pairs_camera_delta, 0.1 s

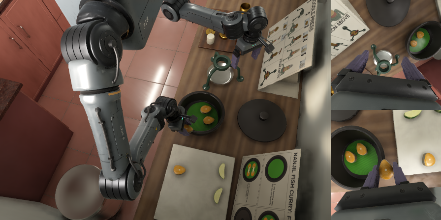R 94 82 1068, 45 46 77, -22 89 -40, 40. L 340 -214 1041, 8 53 85, -89 42 -18, 94. Base. Camera 1120, -11 -43 -90

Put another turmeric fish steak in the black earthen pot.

R: position x=+14 y=-44 z=+21 rotation rx=-0.9 ry=-3.4 rz=-7.2 grip=-5 | L: position x=+0 y=+0 z=+0 | base forward=+0 left=+0 turn_left=+0.0
